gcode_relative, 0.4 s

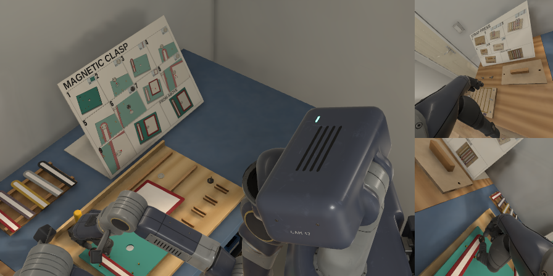R 471 -381 40, -5 -11 -99, 93 -37 0, 5, tips 17 33 106, 18 61 107, 7 44 64, -10 42 57, -22 41 52. L 547 -43 268, 0 0 -100, -100 0 0, 96, tips 15 12 123, 21 -106 124, 4 -106 125, -13 -107 122, -28 -104 102. Base. Camera 206 420 1167, 0 -73 -69, -100 0 0

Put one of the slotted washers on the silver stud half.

T1 G91 G1 X-0.1 Y0.3 Z-1.7 A0.0 B0.0 C0.0 S0.0
T1 M100 (thumb) 0.8 1.0 0.3
